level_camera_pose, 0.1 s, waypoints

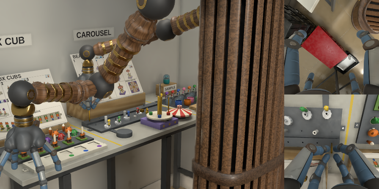R -277 581 1975, 0 100 0, -100 0 -3, 22, tips 0 -21 179, 20 0 179, 0 21 179, -21 0 179. L -373 588 1177, 0 100 0, 76 0 65, 195, tips 0 110 179, 110 0 179, 0 -110 179, -110 0 179. Base. Camera 1487, 0 25 97, 100 0 0
R431645744500600500400500497022t500500500i500500500m500500500r500500500 L407647544500600500576500565195t500500500i500500500m500500500r500500500 B500500500

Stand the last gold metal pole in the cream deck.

R431647744500600501400500497023t500501500m500501500r499500500
